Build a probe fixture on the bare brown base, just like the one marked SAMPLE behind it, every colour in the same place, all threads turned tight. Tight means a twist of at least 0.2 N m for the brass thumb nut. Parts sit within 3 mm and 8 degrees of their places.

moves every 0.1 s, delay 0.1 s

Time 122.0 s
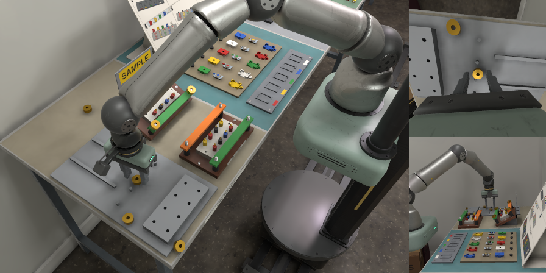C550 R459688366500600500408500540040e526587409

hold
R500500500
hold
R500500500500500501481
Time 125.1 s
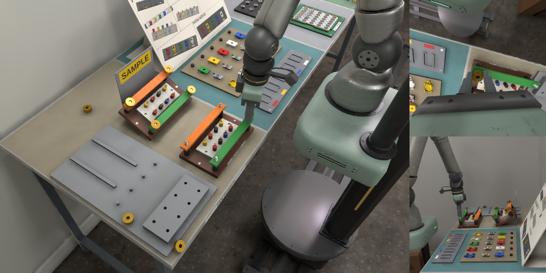C550 R533674411500600499476499403024e575542445

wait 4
R500501500
R500502500
R500503500
R500504500
R500504500
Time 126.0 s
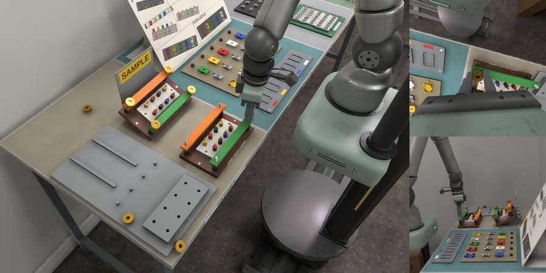C550 R533675411500600499476499403024e574543445

R500504500
R500503500
R500503500
hold
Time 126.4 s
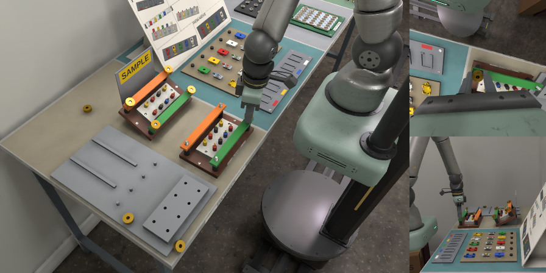C550 R533676411500600499476499403024e573543445

hold
R500501500500525500500
R500501500500550500500
R500501500501558500500
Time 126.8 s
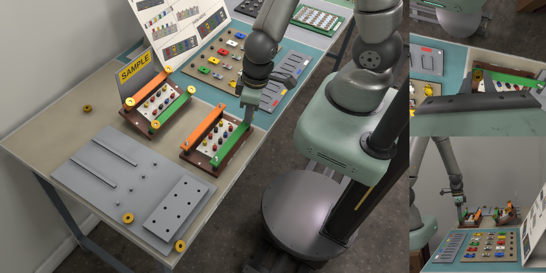C550 R533676411500600499453499412024e574542441

R500501500500559500500
R500501500500559500500
R500501500500559500500
R500501500500559500500
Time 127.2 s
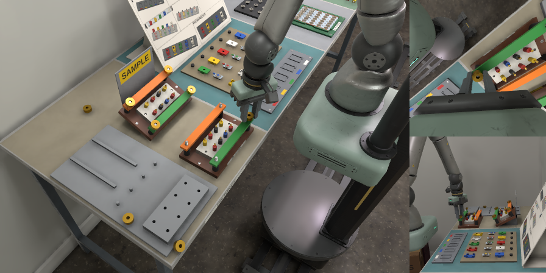C550 R533677411499600500402499481024e575541434

R500501500500559500500
R500501500500558500500
R500501501499558500500
R500501501499559500500
